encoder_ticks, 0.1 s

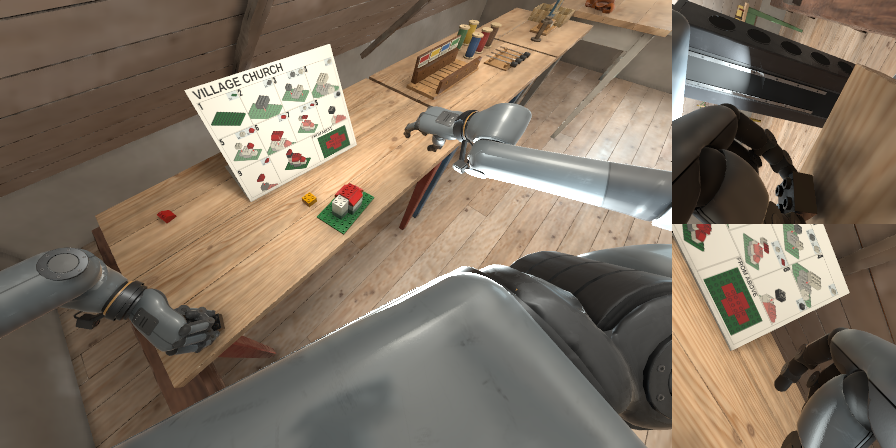R joints -55 84 30 123 38 -14 17, 499 -478 129, 46 -27 -85, 83 47 31, 36, tips 17 10 123, 27 82 125, 6 43 75, -13 41 66. L joints 45 92 -65 133 137 -69 -141, 290 172 30, 2 -54 -84, 96 25 -13, 13, tips 14 -24 123, 25 -64 124, 6 -44 69, -13 -41 61. Torso joints 532. Camera 113 -30 533, 49 -23 -84, -43 -90 0
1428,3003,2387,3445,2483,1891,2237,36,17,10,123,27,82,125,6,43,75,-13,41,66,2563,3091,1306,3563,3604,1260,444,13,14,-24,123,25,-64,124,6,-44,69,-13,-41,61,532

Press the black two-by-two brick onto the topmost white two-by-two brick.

1429,3004,2385,3443,2483,1891,2238,36,16,10,123,26,82,125,6,44,75,-13,40,66,2592,3080,1336,3580,3628,1269,506,0,20,-51,115,23,-39,114,6,-44,67,-13,-41,59,532
